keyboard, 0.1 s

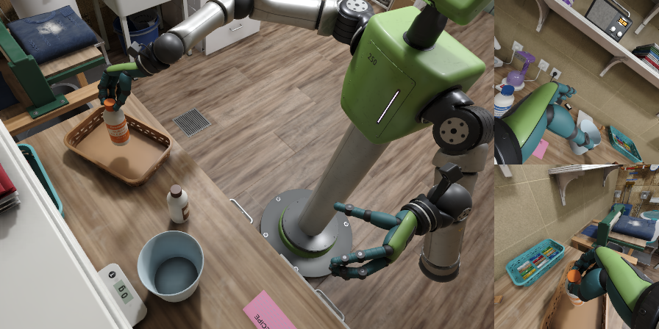R -305 679 621, -32 75 -58, -87 0 50, 22, tips 15 27 124, 21 64 126, 4 65 126, -12 57 122, -28 59 109. L 216 536 215, -94 27 19, 23 13 96, 96, tips 15 12 123, 21 -106 124, 4 -106 125, -13 -107 122, -28 -104 102. Camera 913, 8 83 55, 100 -10 0

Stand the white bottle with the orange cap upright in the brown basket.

R> a2 f12 w1 x15
